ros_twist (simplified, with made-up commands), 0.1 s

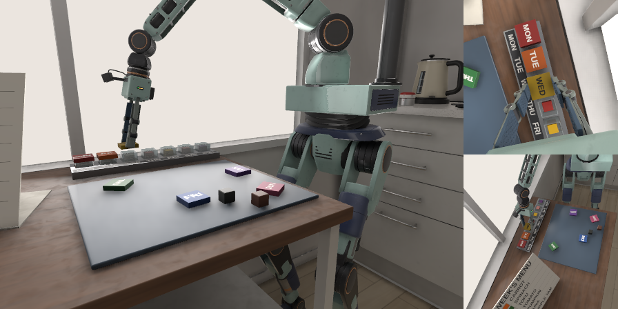R 529 -357 86, 22 -5 -97, -19 -98 0, 50. Base. Camera 868 475 235, -66 -72 -23, -74 68 0

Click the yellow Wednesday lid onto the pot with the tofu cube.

twist: {linear: {x: 0.002, y: -0.002, z: -0.010}, angular: {x: 0.00, y: 0.01, z: 0.02}}
gripper: {position: 0.040}
cmd_vel: {linear: {x: 0.000, y: 0.000}, angular: {z: 0.00}}
